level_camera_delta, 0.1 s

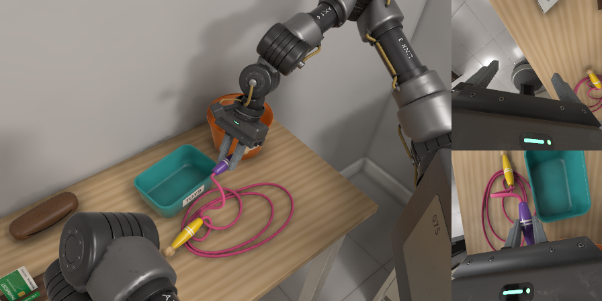R 22 705 637, -30 90 -30, -71 0 70, 23. L -153 667 208, 0 100 0, 15 0 99, 110. Camera 1720, 2 72 69, 100 -3 0

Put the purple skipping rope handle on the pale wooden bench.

R557499511498500501477 L500500500500500500500
